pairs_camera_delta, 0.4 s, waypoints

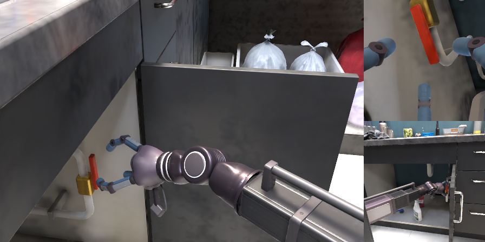R -151 106 796, -79 10 60, -58 -43 -69, 73, tips 0 -45 147, 39 22 147, -39 22 147. Camera 1005, -1 -86 -51

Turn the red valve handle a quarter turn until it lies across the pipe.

position x=-58 y=-37 z=+6 rotation rx=+3.7 ry=-2.1 rz=+5.7 grip=+1 thumb thumb_x=+0 thumb_y=+0 thumb_z=+0 index index_x=+0 index_y=+0 index_z=+0 middle middle_x=+0 middle_y=+0 middle_z=+0
